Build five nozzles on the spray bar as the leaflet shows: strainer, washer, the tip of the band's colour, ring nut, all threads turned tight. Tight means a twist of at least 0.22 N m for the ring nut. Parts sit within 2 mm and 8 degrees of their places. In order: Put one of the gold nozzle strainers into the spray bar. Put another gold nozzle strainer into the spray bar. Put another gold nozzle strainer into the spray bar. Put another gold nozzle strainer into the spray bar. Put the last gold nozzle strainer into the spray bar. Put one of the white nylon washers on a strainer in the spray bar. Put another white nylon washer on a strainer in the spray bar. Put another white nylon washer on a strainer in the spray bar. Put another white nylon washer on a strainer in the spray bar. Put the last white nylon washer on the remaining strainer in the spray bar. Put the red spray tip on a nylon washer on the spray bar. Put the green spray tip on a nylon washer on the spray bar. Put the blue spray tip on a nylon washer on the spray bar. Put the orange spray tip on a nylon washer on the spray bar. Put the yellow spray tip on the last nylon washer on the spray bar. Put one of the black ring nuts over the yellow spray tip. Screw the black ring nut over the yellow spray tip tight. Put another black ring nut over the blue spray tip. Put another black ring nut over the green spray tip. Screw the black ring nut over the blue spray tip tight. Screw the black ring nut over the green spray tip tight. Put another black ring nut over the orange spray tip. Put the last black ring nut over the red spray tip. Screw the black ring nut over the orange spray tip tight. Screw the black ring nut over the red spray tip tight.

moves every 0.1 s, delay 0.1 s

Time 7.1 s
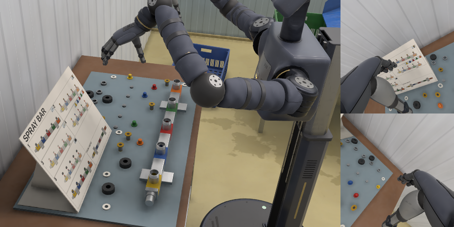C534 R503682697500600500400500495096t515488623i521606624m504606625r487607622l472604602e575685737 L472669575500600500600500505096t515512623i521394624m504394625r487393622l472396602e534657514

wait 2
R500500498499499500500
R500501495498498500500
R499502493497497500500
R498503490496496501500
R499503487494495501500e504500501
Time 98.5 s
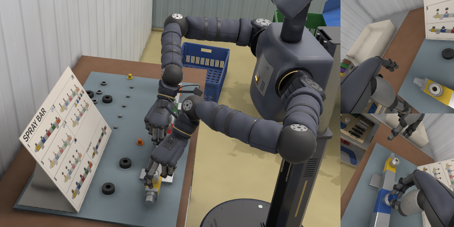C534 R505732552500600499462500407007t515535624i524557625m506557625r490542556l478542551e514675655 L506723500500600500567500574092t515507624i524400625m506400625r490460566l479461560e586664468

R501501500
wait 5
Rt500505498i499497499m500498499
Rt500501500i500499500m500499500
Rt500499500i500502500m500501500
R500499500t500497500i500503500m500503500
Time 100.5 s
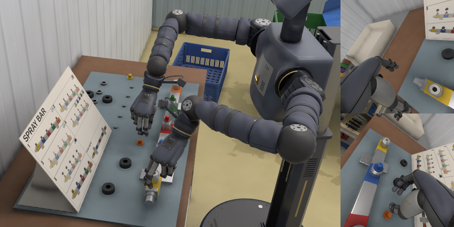C534 R491737572500600500462500407025t515527624i524567625m506567625r490540564l479538558e515677672 L506723500500600500567500574092t515507624i524400625m506400625r490460566l479461560e586664468

R488529519r500500502
R493522511l500501501
R497511504
R500503501
hold
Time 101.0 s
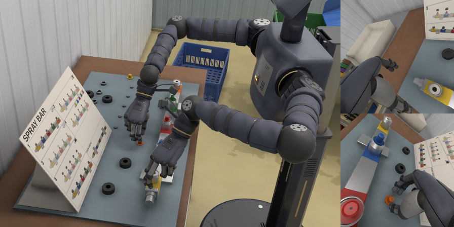C534 R486749579500600500462500407025t515527624i524567625m506567625r490540566l478539560e517685677 L506723500500600500567500574092t515507624i524400625m506400625r490460566l479461560e586664468

hold
R500505500t500503500i500496500m500496500
R500511500t500504500
R500512500i500496500m500495500
R500509499t500503500i500495500m500495500
R500505500t500503500m500495500
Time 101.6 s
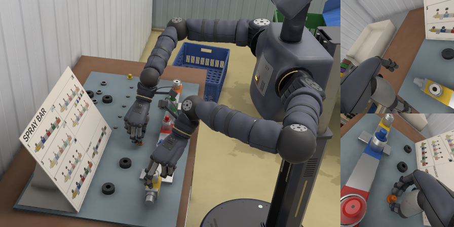C534 R486753579500600500462500407016t515531624i524562625m506562625r490540566l478539560e517688677 L506723500500600500567500574092t515507624i524400625m506400625r490460566l479461560e586664468

Rt500503500i499495500m500495500
Rt500503500i499495500m500495500
Rt500501500i500495500m500495500
Ri500499500m500499500
Rt501506498i500499499m500499498r500500499l501500499
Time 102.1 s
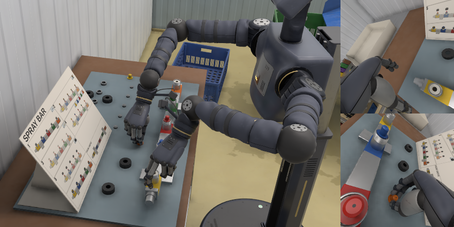C534 R486754579500600500462500407009t515532624i524556626m506556626r490540566l478539560e517688677 L506723500500600500567500574092t515507624i524400625m506400625r490460566l479461560e586664468

Rt501511497i499498499m500497498r500500497l501500497
Rt501512496i499496498m500495497
R500498500t501510497i499495498r500500497l501500497
R501488501i499494498m499494498r500500497l501500498e499491500
R503476504t501510497m499494498r500500497l500500498e500484505
